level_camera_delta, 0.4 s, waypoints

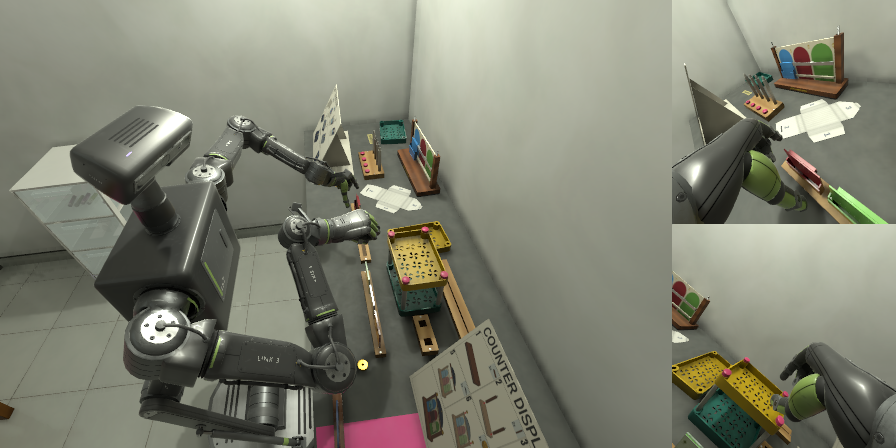R 37 639 613, 51 84 18, 79 -54 30, 13, tips 15 27 125, 15 67 126, 7 43 74, -10 40 66, -21 39 59. L -6 819 1006, 30 95 -3, -39 9 -92, 62, tips 15 6 125, 15 -99 126, 7 -43 74, -10 -40 66, -22 -39 60. Base. Camera 925, -6 69 72, 100 8 0

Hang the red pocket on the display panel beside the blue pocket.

R500500500500500500499t500500500i500500500m500499499r500500500l501500499 L491507500487446488499t500500500i500500500m500500500l500500500
